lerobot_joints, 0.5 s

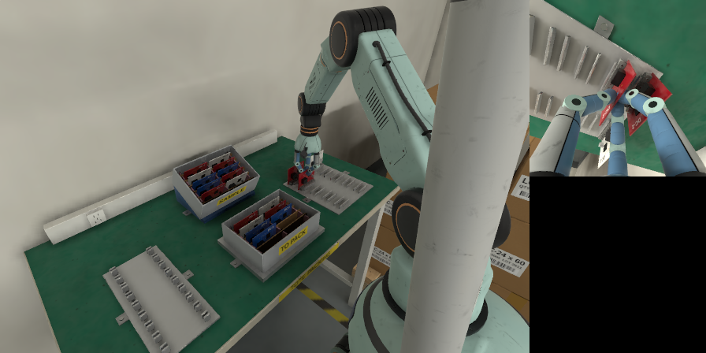R joints 32 40 89 7 44 -34, 454 -296 70, 0 0 -100, 100 -3 0, 0, tips 0 -10 146, 5 3 147, -6 4 146. Torso joints 256. Base. Camera -73 442 627, 59 -59 -54, -71 -70 -1
{"j1.pos": 31.7, "j2.pos": 40.0, "j3.pos": 88.9, "j4.pos": 6.5, "j5.pos": 43.7, "j6.pos": -34.5, "grip.pos": 0, "thumb_x.pos": 0.0, "thumb_y.pos": -9.9, "thumb_z.pos": 146.4, "index_x.pos": 5.2, "index_y.pos": 3.4, "index_z.pos": 146.9, "middle_x.pos": -6.4, "middle_y.pos": 3.5, "middle_z.pos": 146.4, "t1.pos": 256.3, "forward.pos": 0.0, "left.pos": 0.0, "turn_left.pos": 0.0}

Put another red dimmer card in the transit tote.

{"j1.pos": 31.9, "j2.pos": 38.1, "j3.pos": 88.9, "j4.pos": 6.4, "j5.pos": 45.6, "j6.pos": -34.3, "grip.pos": 22, "thumb_x.pos": 0.0, "thumb_y.pos": 15.1, "thumb_z.pos": 129.4, "index_x.pos": -24.8, "index_y.pos": -14.6, "index_z.pos": 117.9, "middle_x.pos": 23.6, "middle_y.pos": -13.5, "middle_z.pos": 119.4, "t1.pos": 256.4, "forward.pos": -0.1, "left.pos": -0.1, "turn_left.pos": 0.0}
